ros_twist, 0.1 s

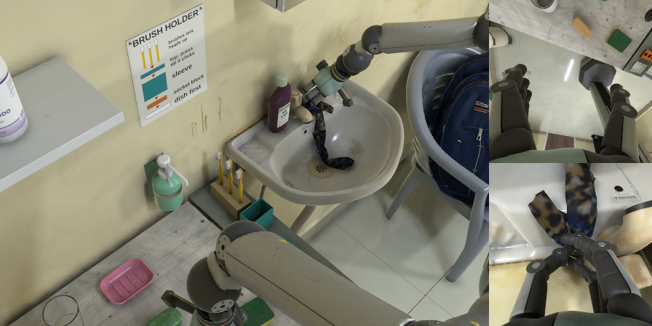R 718 -437 123, 52 -1 -86, 18 98 10, 0, tips 0 -3 144, 23 -6 141, 0 13 149, -23 -5 145. L 460 447 338, 0 0 -100, 0 -100 0, 126, tips 0 76 145, 23 -74 147, 0 -74 147, -23 -74 147. Base. Camera 232 756 1259, 34 -57 -75, -85 -53 1

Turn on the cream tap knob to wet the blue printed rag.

right_twist: {linear: {x: -0.014, y: -0.068, z: 0.003}, angular: {x: 0.00, y: 0.00, z: 0.00}}
right_gripper: {position: 0.000}
right_thumb: {thumb_x: 0.000, thumb_y: 0.000, thumb_z: 0.000}
right_index: {index_x: 0.000, index_y: 0.000, index_z: 0.000}
right_middle: {middle_x: 0.000, middle_y: 0.000, middle_z: 0.000}
right_ring: {ring_x: 0.000, ring_y: 0.000, ring_z: 0.000}
left_twist: {linear: {x: 0.000, y: 0.000, z: 0.000}, angular: {x: 0.00, y: 0.00, z: 0.00}}
left_gripper: {position: 0.126}
left_thumb: {thumb_x: 0.000, thumb_y: 0.000, thumb_z: 0.000}
left_index: {index_x: 0.000, index_y: 0.000, index_z: 0.000}
left_middle: {middle_x: 0.000, middle_y: 0.000, middle_z: 0.000}
left_ring: {ring_x: 0.000, ring_y: 0.000, ring_z: 0.000}
cmd_vel: {linear: {x: 0.000, y: 0.002}, angular: {z: 0.01}}
